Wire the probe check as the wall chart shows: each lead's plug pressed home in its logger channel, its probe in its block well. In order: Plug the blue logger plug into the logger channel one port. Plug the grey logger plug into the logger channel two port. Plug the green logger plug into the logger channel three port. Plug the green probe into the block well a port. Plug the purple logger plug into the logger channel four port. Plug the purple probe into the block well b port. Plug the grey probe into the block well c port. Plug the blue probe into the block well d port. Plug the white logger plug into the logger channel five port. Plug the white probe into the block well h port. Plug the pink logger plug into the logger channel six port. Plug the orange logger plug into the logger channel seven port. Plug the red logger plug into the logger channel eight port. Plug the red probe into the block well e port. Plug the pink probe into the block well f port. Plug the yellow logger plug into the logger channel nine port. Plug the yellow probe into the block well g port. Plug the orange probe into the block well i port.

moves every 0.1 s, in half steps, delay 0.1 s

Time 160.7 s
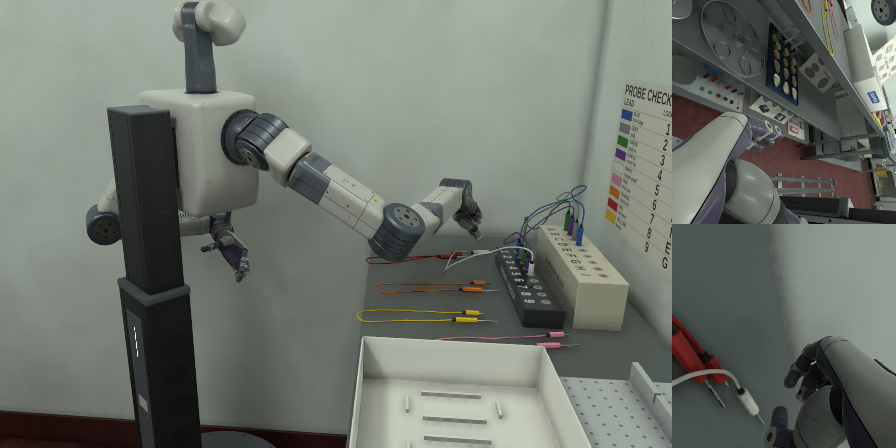C518 R601637633563577509486500599011t518529606i517566608m507544574r490540566l478539559e533600536 L426646612476504403413454520096t515512623i521394624m504394625r487393622l472396602e341628632

R500500500
hold
R500502500
R506514500
R515528500501502497500
R522538500
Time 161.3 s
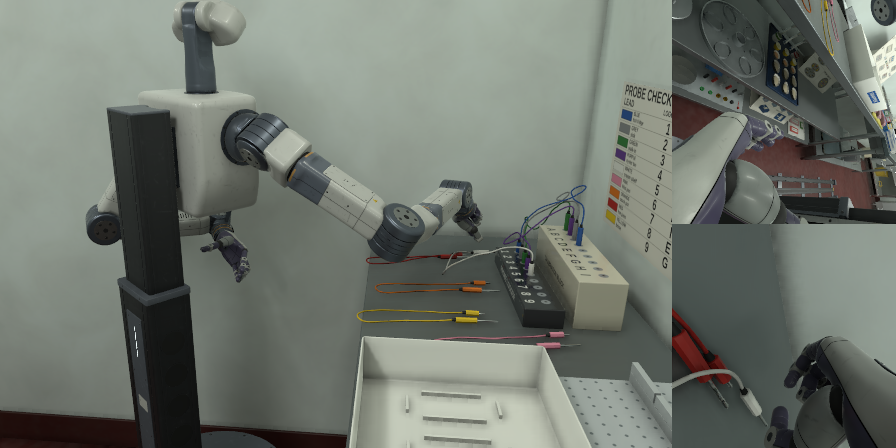C518 R601638633563577509486500599011t518529606i517566608m507544574r490540566l478539559e533601536 L426646612476504403413454520096t515512623i521394624m504394625r487393622l472396602e341628632

R520538501
R513534499500502500500
R504530500
R500528500
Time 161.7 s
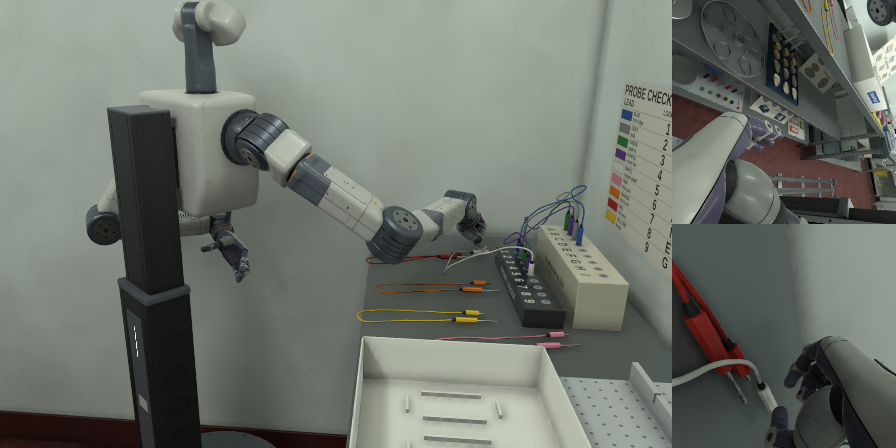C518 R605645633564577508487500599011t518529606i517566608m507544574r490540566l478539559e532603539 L426646612476504403413454520096t515512623i521394624m504394625r487393622l472396602e341628632

R500524500
R500520500
R500514500
R500508500
